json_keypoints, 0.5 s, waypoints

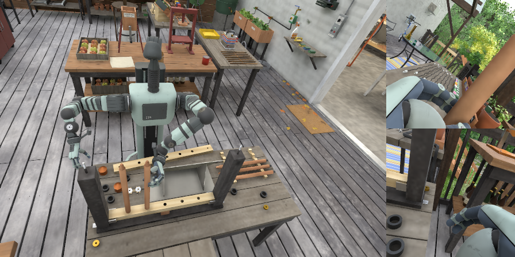R 300 -400 821, 21 45 -87, 91 -42 0, 65, tips 13 0 104, 20 78 105, 5 78 105, -8 34 55. L 579 -92 984, 57 -82 0, -82 -57 -1, 20, tips 13 -23 104, 19 -56 105, 5 -56 105, -9 -36 47. Base. Camera 1093 -147 1814, -67 29 -68, 26 95 15
{"right": {"points": [275.6, -453.9, 925.4, 261.6, -382.7, 820.8, 338.9, -418.2, 820.8], "thumb": [12.8, 0.4, 104.4], "index": [20.1, 78.4, 105.4], "middle": [4.8, 77.9, 105.3], "ring": [-8.2, 33.8, 55.0]}, "left": {"points": [510.4, 5.8, 984.5, 563.2, -103.8, 983.9, 595.7, -81.0, 984.4], "thumb": [13.4, -23.4, 104.1], "index": [19.4, -55.7, 104.8], "middle": [5.3, -55.6, 105.0], "ring": [-9.0, -36.1, 46.7]}, "base": [0.0, 0.0, 0.000]}

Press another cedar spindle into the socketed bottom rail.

{"right": {"points": [275.6, -453.9, 925.5, 261.3, -382.7, 820.8, 339.1, -418.4, 820.9], "thumb": [12.9, 0.7, 104.4], "index": [20.0, 78.7, 105.4], "middle": [4.8, 78.1, 105.3], "ring": [-8.2, 33.8, 55.1]}, "left": {"points": [509.9, 5.0, 968.6, 568.9, -100.2, 967.5, 588.6, -86.3, 967.8], "thumb": [17.8, -62.5, 84.0], "index": [17.6, -34.7, 96.8], "middle": [4.4, -34.5, 94.9], "ring": [-9.0, -36.1, 46.6]}, "base": [-0.1, 0.2, 0.000]}
